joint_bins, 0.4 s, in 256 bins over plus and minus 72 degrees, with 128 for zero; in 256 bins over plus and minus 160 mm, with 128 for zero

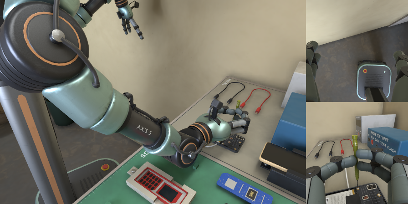R joints -36 37 80 22 45 104, 386 -460 80, 99 10 -1, 10 -100 1, 0, tips 0 -9 130, 12 6 131, -12 7 131. L joints -4 2 129 1 -103 91, 439 242 161, 37 0 -93, 0 -100 0, 126, tips 0 75 145, 12 -74 147, -12 -74 147. Torso joints 794. Base. Camera -73 -733 398, 47 72 -51, 84 -54 0

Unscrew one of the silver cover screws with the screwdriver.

141 135 106 91 153 162 0 128 128 128 128 128 128 128 128 128 128 128 128 128 128 128 255 128 128 128 128 128 128 128 128 128 128 128 128 128
